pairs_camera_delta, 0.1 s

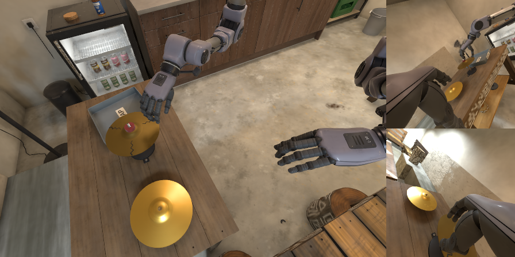R -109 -47 617, -16 76 63, -44 52 -73, 48, tips 15 15 124, 23 78 125, 5 78 125, -14 79 122, -35 79 110. L 258 67 432, -32 53 79, 94 26 21, 96, tips 15 12 123, 26 -105 124, 5 -106 125, -16 -106 122, -40 -102 103. Base. Camera 1448, -7 -59 -81

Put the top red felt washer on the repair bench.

R: position x=-42 y=-7 z=-17 rotation rx=+1.7 ry=+8.3 rz=+3.8 grip=-1 thumb thumb_x=+0 thumb_y=+0 thumb_z=+0 index index_x=+0 index_y=+0 index_z=+0 middle middle_x=+0 middle_y=+0 middle_z=+0 ring ring_x=+0 ring_y=+0 ring_z=+0 little little_x=+0 little_y=+0 little_z=+0 | L: position x=+0 y=+0 z=+0 rotation rx=-0.1 ry=+0.1 rz=+0.0 | base forward=+0 left=+0 turn_left=+0.0
